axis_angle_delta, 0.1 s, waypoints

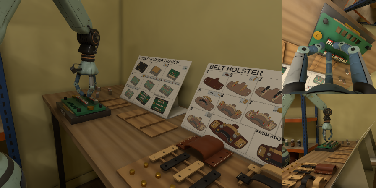R 382 199 111, -7 3 -100, 13 99 2, 26, tips 0 -21 147, 19 10 147, -18 11 147. Base. Camera 1 -541 337, 68 68 -27, 71 -70 3

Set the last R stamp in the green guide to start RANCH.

position: 0.0 0.0 0.0; gripper: 2.5; index: 0.0 0.0 0.0; middle: -0.1 -0.1 0.0
base: 7.0 1.1 -9.6
